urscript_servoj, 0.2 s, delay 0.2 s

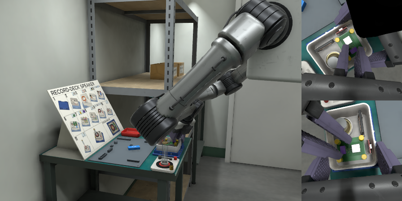R joints 49 23 -84 89 88 -51 -59, 416 37 43, -23 63 -74, 94 34 0, 87. L joints 37 33 -83 121 11 -78 66, 387 57 66, 51 -19 -84, -35 -94 0, 15. Torso joints 432. Base. Camera -149 964 410, 58 -79 -18, -81 -59 1
servoj([0.8542, 0.4056, -1.4708, 1.5462, 1.5427, -0.8881, -1.0292]) # right
rq_move(19) # right
servoj([0.6487, 0.5760, -1.4474, 2.1033, 0.1886, -1.3529, 1.1583]) # left
rq_move(214) # left
set_torso([0.432])
set_base([0.000, 0.000, 0.0000])

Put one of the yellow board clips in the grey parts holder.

servoj([0.8496, 0.4013, -1.4749, 1.5348, 1.5368, -0.8842, -1.0342]) # right
rq_move(35) # right
servoj([0.6456, 0.5745, -1.4488, 2.0969, 0.1846, -1.3473, 1.1587]) # left
rq_move(220) # left
set_base([0.000, 0.000, 0.0002])
